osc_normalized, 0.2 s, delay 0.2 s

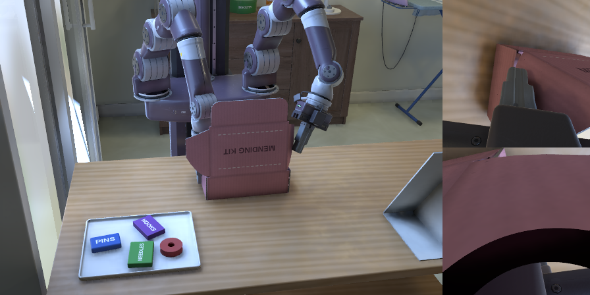R 439 -71 788, 0 -2 -100, 0 -100 2, 13. L 487 189 888, 27 -45 -85, 0 -89 46, 0. Base. Camera 1639 -242 1514, -87 16 -46, 18 98 1

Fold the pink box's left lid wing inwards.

[0.000, 0.000, 0.000, 0.000, 0.000, 0.000, 0.90, 0.051, -0.166, 0.002, 0.109, -0.036, 0.005, 0.99, 0.000, 0.000, 0.000]
